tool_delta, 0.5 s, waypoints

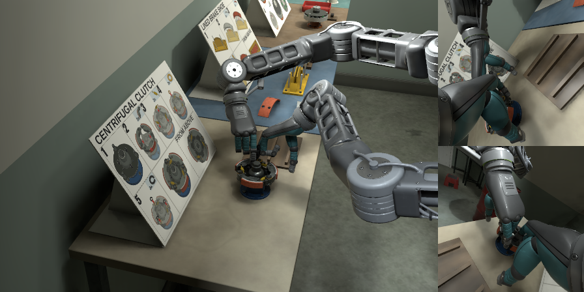R 84 741 1095, 9 99 -13, 16 -14 -98, 51, tips 16 2 125, 15 92 125, 6 44 74, -10 40 66. L 148 742 1057, -12 95 -28, 92 0 -39, 56, tips 15 2 124, 15 -96 126, 6 -43 74, -10 -40 66. Base. Camera 802, 0 55 84, 100 -1 0

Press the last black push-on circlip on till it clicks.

R501502499500500500497t500500500i500494500m500500501r500500500 L495499500500500498499t500500500i497503500m500500500r500500500 B500500500
